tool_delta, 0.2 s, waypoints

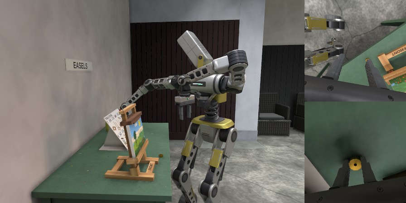R -245 497 1727, 0 100 0, 28 0 96, 25. L 185 252 1126, 4 100 5, -82 6 -57, 48. Base. Camera 1198, 0 14 99, 100 1 0

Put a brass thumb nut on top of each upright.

R500500501500500500475 L477521540498501527500 B500500500
